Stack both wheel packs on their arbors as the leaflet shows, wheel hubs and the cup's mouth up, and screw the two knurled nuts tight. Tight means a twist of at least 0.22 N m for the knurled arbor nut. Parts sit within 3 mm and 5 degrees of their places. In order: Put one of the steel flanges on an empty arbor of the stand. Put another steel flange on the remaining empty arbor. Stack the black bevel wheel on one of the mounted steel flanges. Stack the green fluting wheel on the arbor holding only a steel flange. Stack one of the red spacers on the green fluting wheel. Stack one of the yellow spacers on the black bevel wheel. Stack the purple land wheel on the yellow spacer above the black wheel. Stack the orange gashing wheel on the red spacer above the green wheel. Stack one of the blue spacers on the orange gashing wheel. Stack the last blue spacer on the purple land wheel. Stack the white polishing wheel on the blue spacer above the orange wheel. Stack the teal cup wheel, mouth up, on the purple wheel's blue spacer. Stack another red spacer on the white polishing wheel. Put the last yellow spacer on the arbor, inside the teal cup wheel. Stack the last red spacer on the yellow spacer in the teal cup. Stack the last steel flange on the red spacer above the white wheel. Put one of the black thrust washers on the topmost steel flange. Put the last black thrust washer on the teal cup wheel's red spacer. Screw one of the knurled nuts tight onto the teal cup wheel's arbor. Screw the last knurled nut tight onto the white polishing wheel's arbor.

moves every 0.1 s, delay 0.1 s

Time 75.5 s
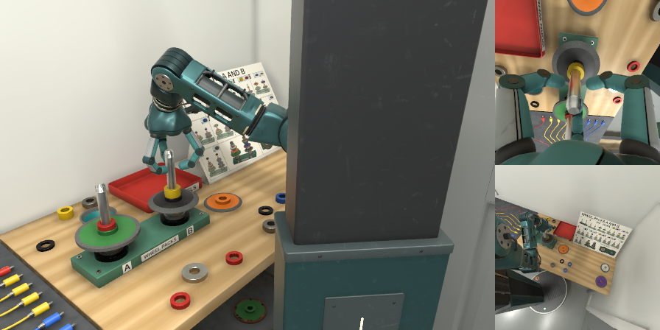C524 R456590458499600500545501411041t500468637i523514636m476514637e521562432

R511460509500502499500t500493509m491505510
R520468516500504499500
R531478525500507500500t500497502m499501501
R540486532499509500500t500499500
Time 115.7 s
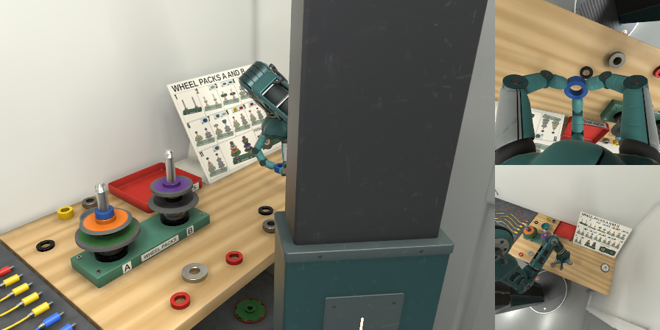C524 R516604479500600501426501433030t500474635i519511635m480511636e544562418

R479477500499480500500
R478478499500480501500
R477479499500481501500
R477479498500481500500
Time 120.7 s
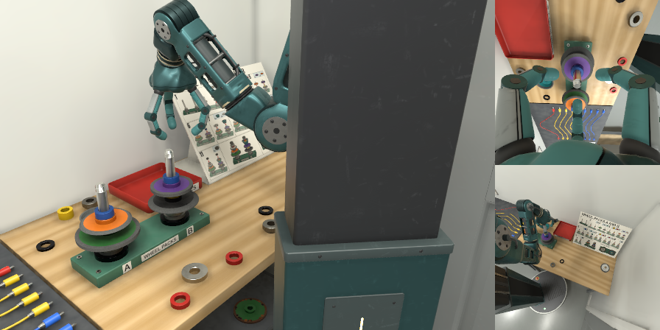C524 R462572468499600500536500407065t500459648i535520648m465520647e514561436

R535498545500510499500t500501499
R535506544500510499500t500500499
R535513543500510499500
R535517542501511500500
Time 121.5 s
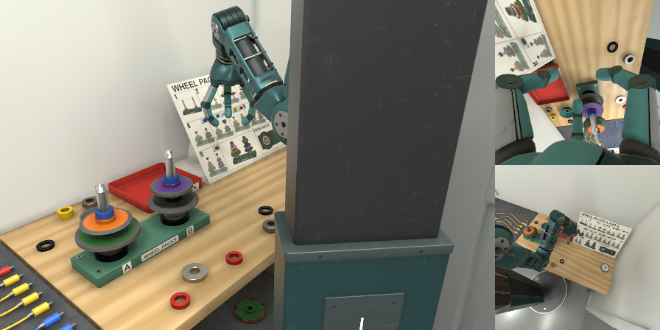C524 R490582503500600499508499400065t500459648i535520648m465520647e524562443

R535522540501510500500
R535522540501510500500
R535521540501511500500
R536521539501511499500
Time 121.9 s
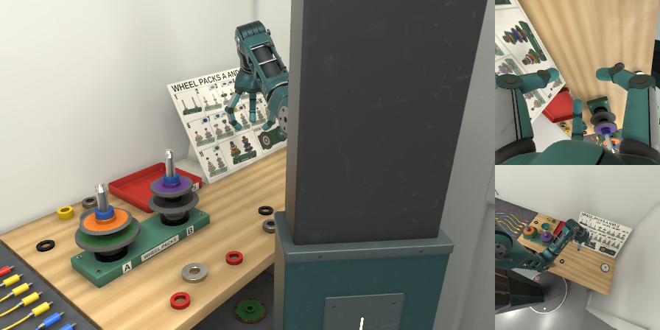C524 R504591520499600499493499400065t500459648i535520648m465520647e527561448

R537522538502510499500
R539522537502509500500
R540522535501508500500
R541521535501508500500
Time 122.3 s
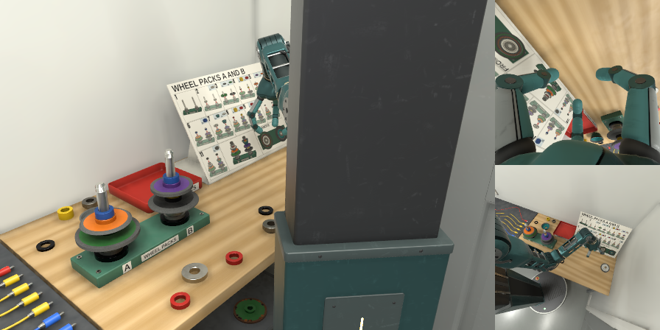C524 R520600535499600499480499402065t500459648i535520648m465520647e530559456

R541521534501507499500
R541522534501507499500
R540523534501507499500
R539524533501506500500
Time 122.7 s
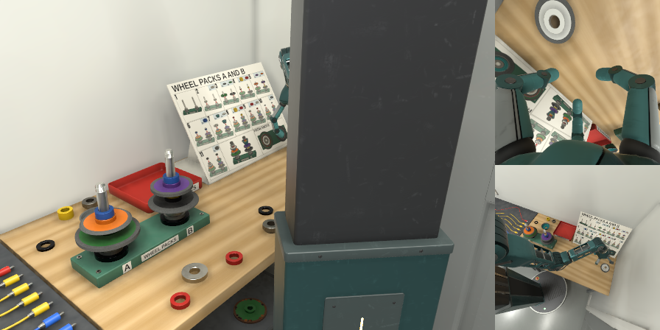C524 R537609549500600499470499405065t500459648i535520648m465520647e534555467

R537525531501506500500
R533524527501505499500
R523521520502504499500
R513516512
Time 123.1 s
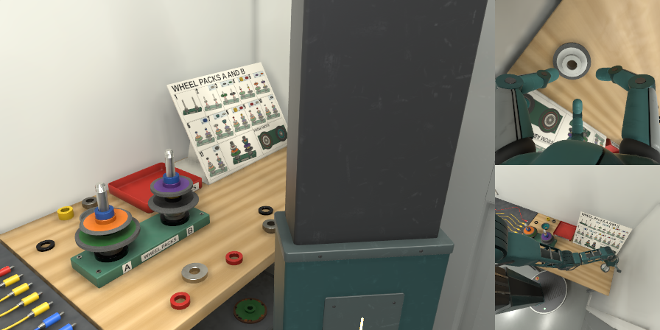C524 R550619560500600499463499407065t500459648i535520648m465520647e539547480

R504509505
R500503502
hold
R499500500500500500500
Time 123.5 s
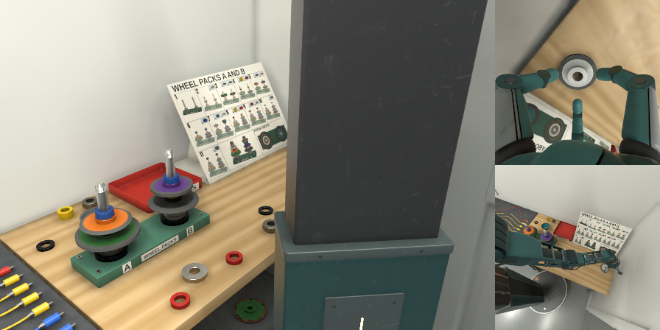C524 R552621561500600500462500407065t500459648i535520648m465520647e539545482

hold
hold
hold
R499507500500495500500t500505494i496497493m504497493
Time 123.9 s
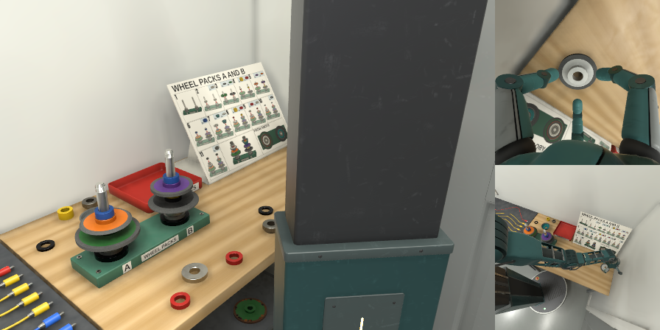C524 R551621562500600500462500407065t500459648i535520648m465520647e539545482

R499515500500490500500t500506492
R500519500500489500500i496498493m504498493
R500518500500491500500t500502497i496498494m504498494
R501515500i496498496m504498496
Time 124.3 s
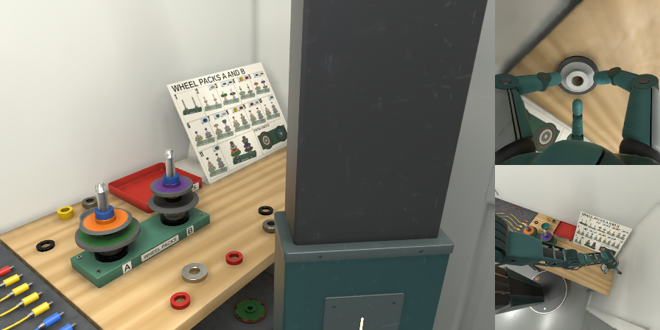C524 R551628561500600500475500403052t500465640i530517639m470517639e541543484

R500512500t500501499i496498497m504498497
R500508500t500502498i496498499m504498499
R499505500t500503497i496498500m505497500
R500502500t500504498i495497500
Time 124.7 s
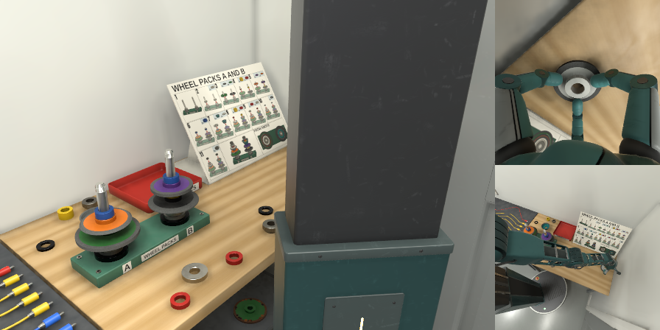C524 R551632561500600500476500403044t500467638i525514637m475514636e541540488

Rt500504499i495497500m504498500
Ri500500499m502499500
Rt500503500m500500499
Rt500506500i501500499
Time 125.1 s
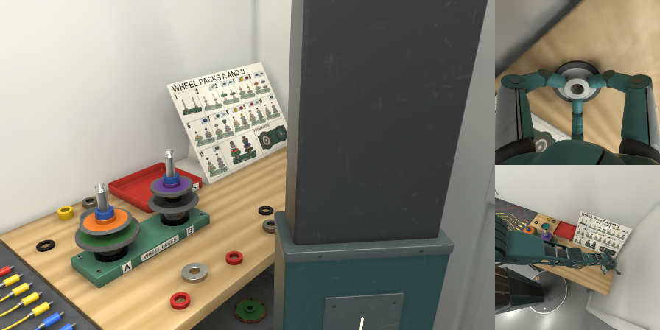C524 R551632561500600500476500403039t500471637i524514637m477513637e541540488

hold
Rt500501499i497498499m504498499
Rt500504496i489494494m511494494
Rt500509494i483491490m517491490
Rt500511493i483490488m517490488
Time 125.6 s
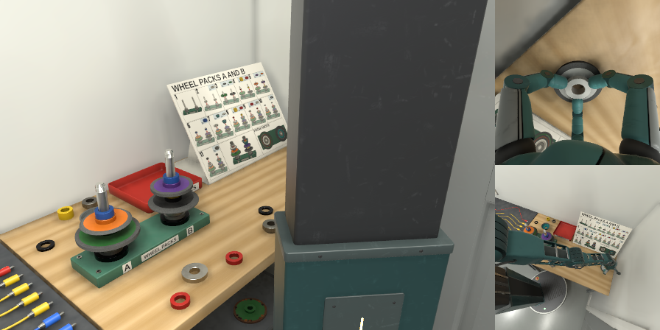C524 R551632561500600500476500403034t500475635i523513636m478513636e541540488

Ri483491489m517491489
Rt500510494
R500498500
R500493500m517491489
R497487498m517491489
R489483493500499500500
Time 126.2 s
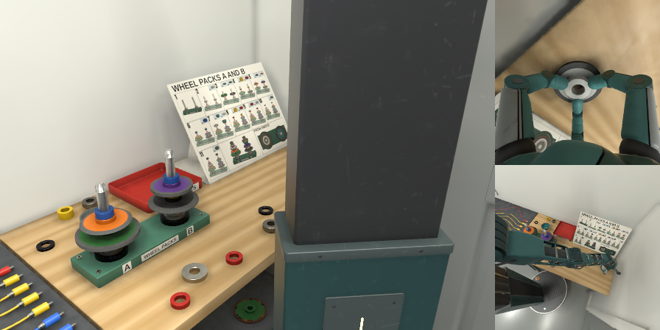C524 R551630561500600500476500403034t500475635i523513636m478513636e541543485

R479483485500498500500
R468482477500498500500
R460481472500498500500
R456481470500498500500
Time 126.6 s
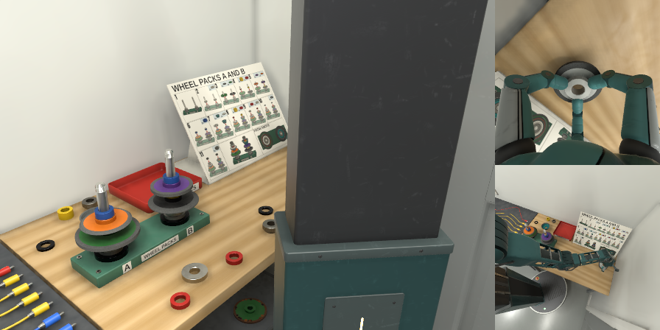C524 R542623554500600500478500402034t500475635i523513636m478512636e535553470

R456482470500497500500
R456482469499497500500
R457482469499497500500
R457482468499497500500
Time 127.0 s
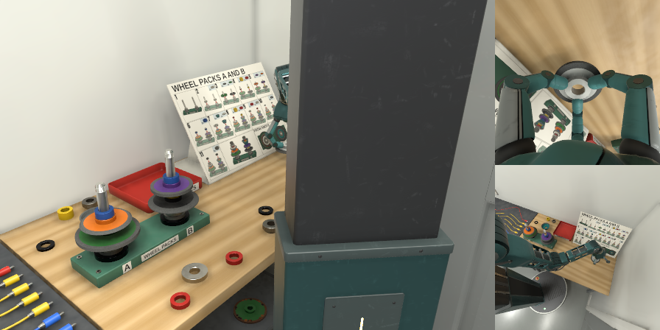C524 R524616541500600500482500402034t500475635i523513636m478512636e530559457

R457482468500496500500
R458481467500495500500i483492489m517492489
R459481466499495500500i483492489m517492489
R461479464499494501500t500510495i483492489m517492489
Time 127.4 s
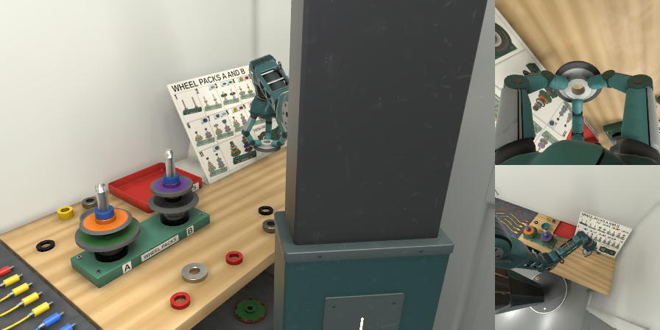C524 R507608527501600501488501401034t500475635i523513636m478512636e527561447

R463478463499493501500i483492489m517492489
R465477462499492501500i483492489m517492489
R466477461499492500500i483492489m517492489
R466477461500492500500i483492489m517492489
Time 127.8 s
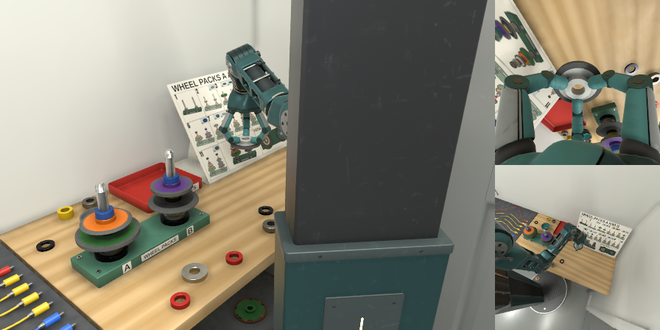C524 R493599511500600500498500400034t500475635i523513636m478512636e527562440

R465477461500492500500i483492489m517492489
R464477462499492500500i483492489m518492489
R464477462499492500500i482492489m518492489
R464478462499492501500i482492489m518492489
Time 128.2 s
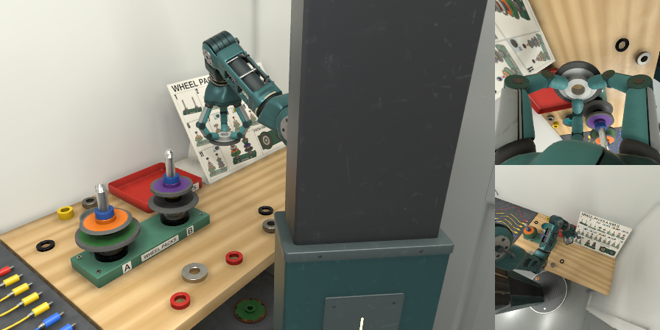C524 R480590495501600501509501400034t500475636i523513636m478512636e524563438

R464478461499492501500i482492489m518492489
R464477461499492500500i482492489m518492489
R464477461499492500500i482492489m518492489
R464480459499492500500i482492489m518492489
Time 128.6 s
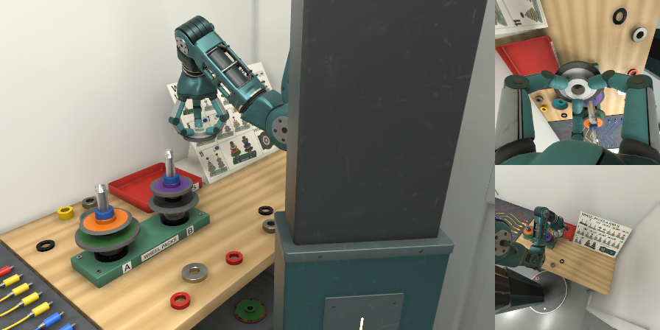C524 R466581478500600501520501402034t500475636i523513636m478512636e517561437

R464483458500492500500i482492489m518492489
R464488457500492500500i482492489m518492489
R465493456499492500500i482493489m518492489
R466499455499493500500i482493489m518493489
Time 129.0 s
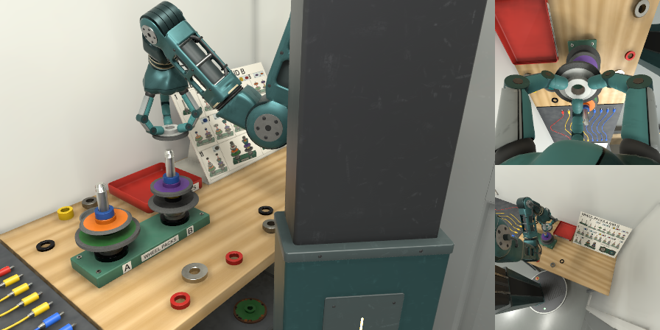C524 R452575461500600501530501405034t500475636i523513636m478512636e507559433

R466503455499494501500i482493489m518493489
R467507455499494501500i482493489m518493489
R467509455499494501500i482493489m518493489
R469511457500494500500i482493489m518493489
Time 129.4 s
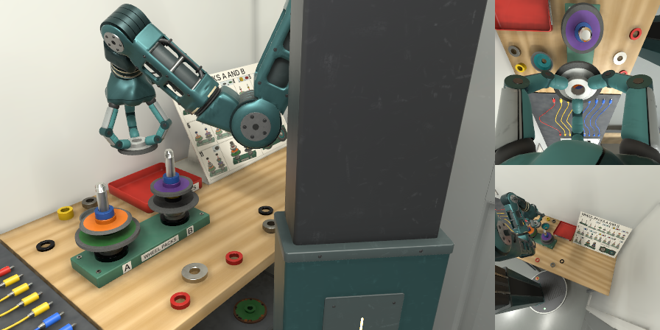C524 R439577442500600500539500408034t500475636i523513636m478512636e499556427

R472512461500495500500i482493489m518493489
R479511471i482493489m518493489
R486509481499498501500i482493489m518493489
R494505491i482493489m518493489
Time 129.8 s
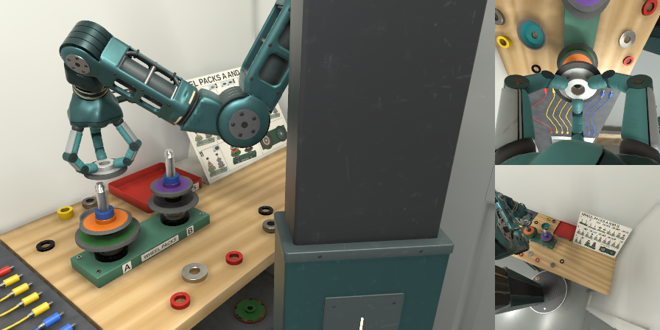C524 R429582427501600501544500410034t500475636i523513636m478512636e494553421

Ri482493489m518493489
Ri482493489m518493489
Ri482493489m518493489
R500501500i482493489m518493489
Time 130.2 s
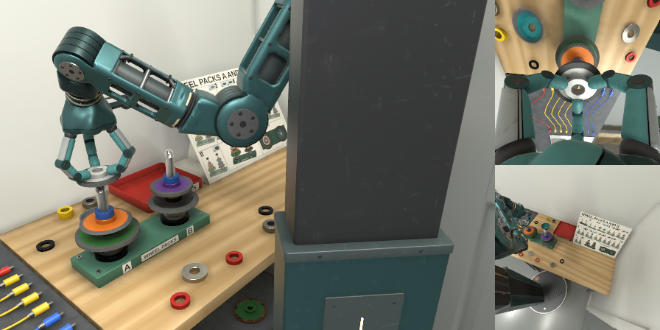C524 R428583426500600500545500411034t500475636i523513636m478512636e494553421

R500505500i482493489m518493489
R500510500i482493489m518493489
R500513500i482493489m518493489
R500514500t500509495i482493489m518493489
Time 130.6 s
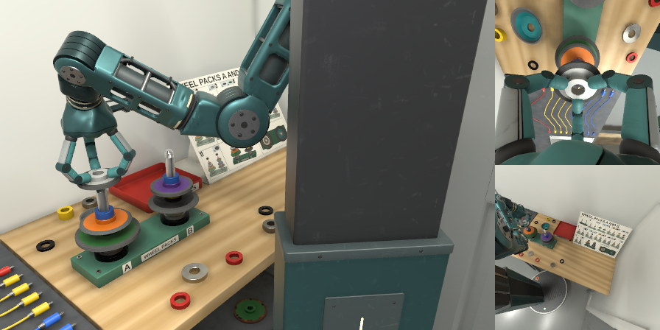C524 R428586426500600500545500411034t500475636i523513636m478512636e496554422

R500516500i481493489m518493489
R500519500i481493489m519493489
R500522500i481493488m519493488
R500522500i481493488m519493488
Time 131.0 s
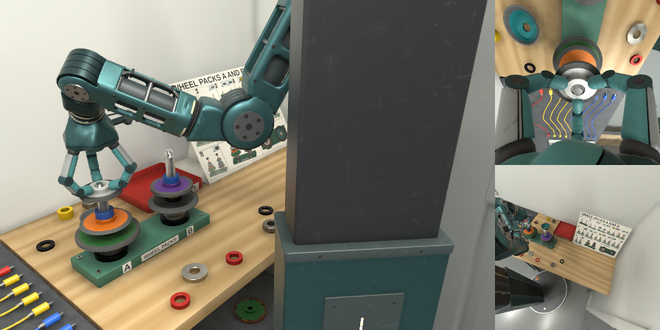C524 R428593426500600500545500411034t500475636i523513636m478512636e498555422

R500517500i481493488m519493488
R501511500i481493488m519493488
R501505500i481493488m519493488
Ri481493488m519493488
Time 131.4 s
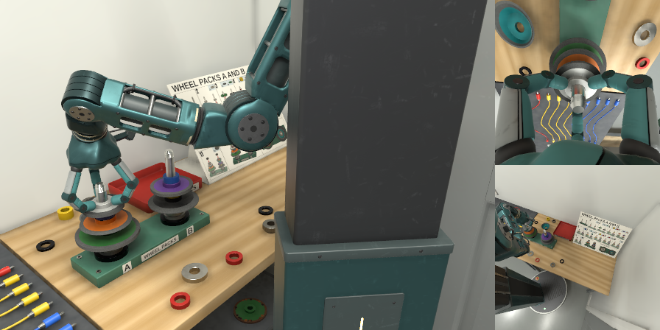C524 R428599426500600500545500411034t500475636i523513636m478512636e499555422

Ri481493488m519493488
Ri481493488m519493488
Rt500507497i485495492m515495492
Rt500502499i495498498m505498498
R500498500t500499500i500500501m500500501
R500493500t500499500i501501500m499501500
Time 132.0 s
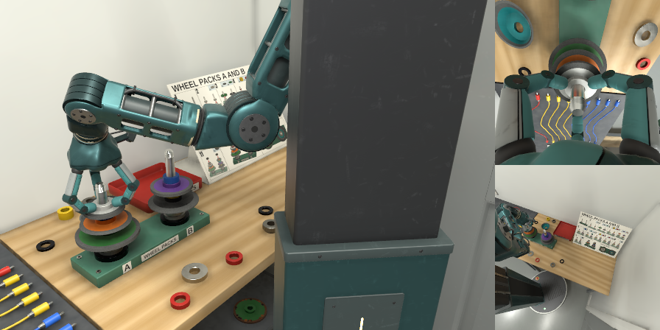C524 R428599426500600500545500411036t500474636i523513636m478513637e499556422

R500487500t500498499i501501499m499501499
R500483500t500497500i502501499m498501499
R500484500t500493503i507504505m493504504
R500489500t500493504i506504505m493504505
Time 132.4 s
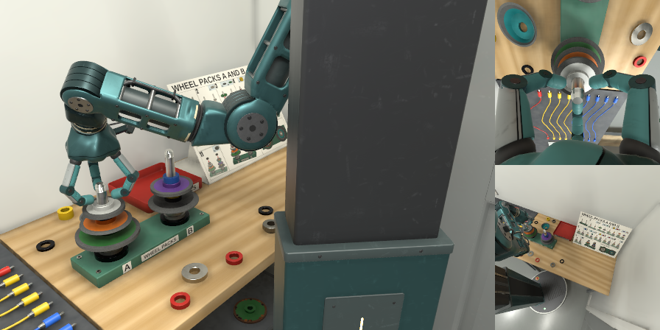C524 R428594426500600500545500411042t500471636i526515637m475514637e498555422

hold
Rt500498501
Rm499501500
hold
Rt500493506i506503505m494503505
Rt500477513i519511512m481511512
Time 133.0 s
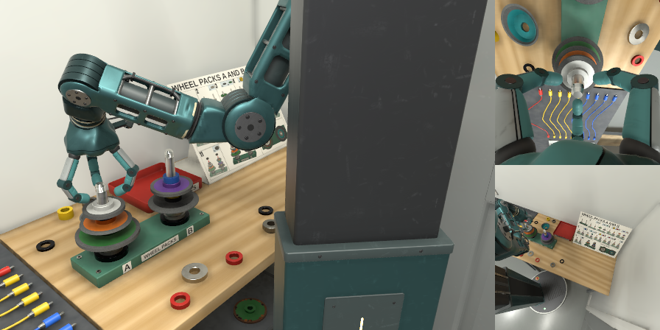C524 R428592426500600500545500411053t500466639i530517641m470517641e497555422

Rt500463513i532519512m468519512
Rt500462507i531518507m469518507
Ri525514501m475514501
Rt500486499
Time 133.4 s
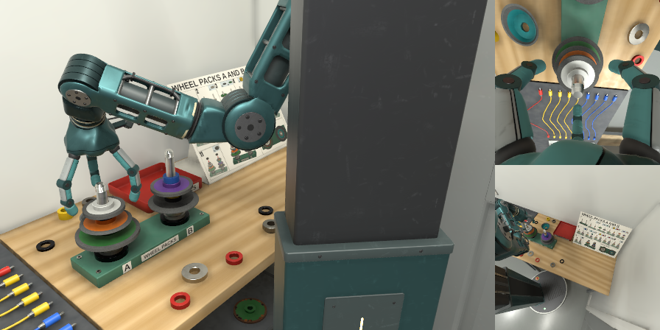C524 R428592426500600500545500411131t500425654i563536654m437537654e497555422

Rt500493499m494504499
Rt500495499i502501499
hold
R500496500t500512500i496498500m504498500
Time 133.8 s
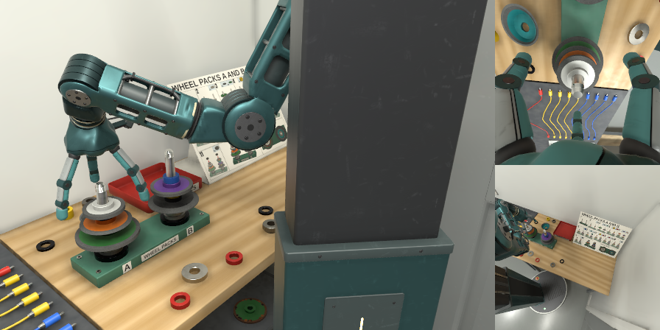C524 R428592426500600500545500411148t500415652i573542653m427542653e497555422

R500487500t500514500i491495500m509495499
R499481503t500512500i490494500m509495500
R496480507t500507499i491495499m509495499
R491484517t500505500i491495500m510494500
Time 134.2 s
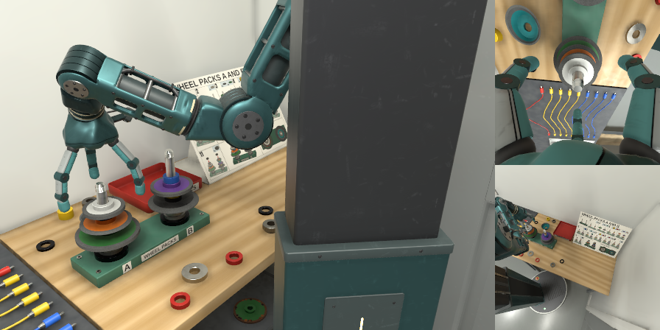C524 R427587426500600500545500411129t500429653i563536653m436537653e495554422

R484489529t500504500i496498500
R478495541t500505500i496497500m504498500
R475502547t500497500i497498500m502499500
R476510547t500504501i486492500m512493500
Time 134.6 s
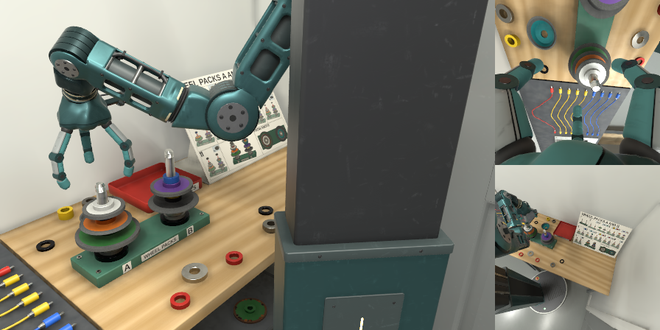C524 R420583439500600500545500411113t500435652i557533653m445532653e488550428

R479521543500501501500t500501500i498499500m501499500
R484531536t500503500i497498500m502499500
R489541528501500501500t500502500i505503500m495503500
R493546521t500502500
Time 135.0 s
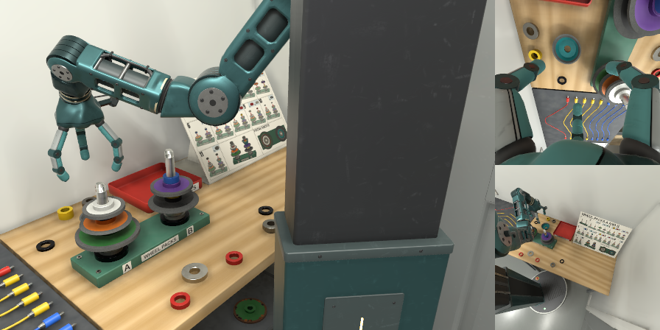C524 R411593456500600499544499410105t500436653i551529653m449530653e484546434

R495547515
R497541509
R499531504
R500520500
